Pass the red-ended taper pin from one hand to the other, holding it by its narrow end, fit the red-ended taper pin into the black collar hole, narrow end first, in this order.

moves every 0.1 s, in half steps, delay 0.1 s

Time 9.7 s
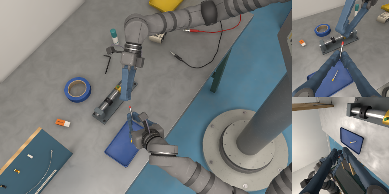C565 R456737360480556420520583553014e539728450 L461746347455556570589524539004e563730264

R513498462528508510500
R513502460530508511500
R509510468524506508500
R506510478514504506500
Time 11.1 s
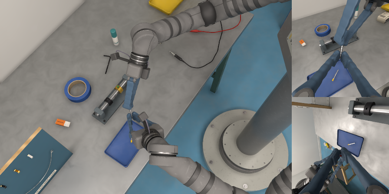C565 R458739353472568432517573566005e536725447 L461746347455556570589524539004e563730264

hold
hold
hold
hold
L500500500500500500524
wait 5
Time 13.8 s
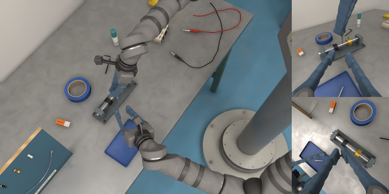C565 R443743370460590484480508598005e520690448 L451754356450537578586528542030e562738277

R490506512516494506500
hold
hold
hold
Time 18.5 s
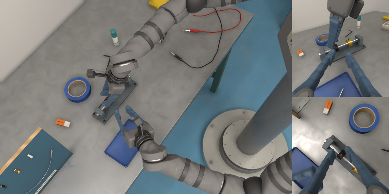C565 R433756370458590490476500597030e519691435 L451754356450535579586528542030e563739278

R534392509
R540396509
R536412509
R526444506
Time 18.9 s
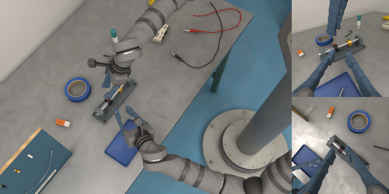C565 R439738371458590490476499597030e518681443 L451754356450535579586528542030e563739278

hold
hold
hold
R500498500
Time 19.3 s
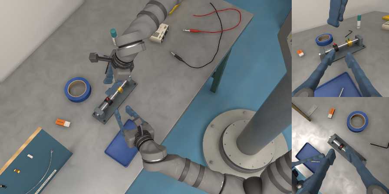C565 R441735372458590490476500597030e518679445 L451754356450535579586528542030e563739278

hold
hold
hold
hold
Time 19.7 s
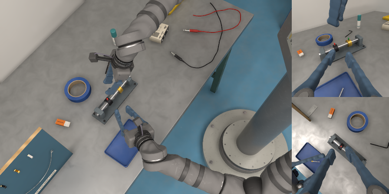C565 R441735372458590490476500597030e518679445 L451754356450535579586528542030e563739278

hold
hold
hold
hold
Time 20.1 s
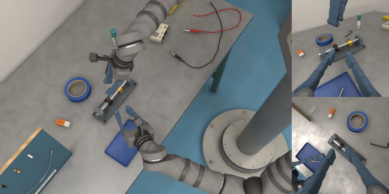C565 R441735372458590490476500597030e518679445 L451754356450535579586528542030e563739278

done
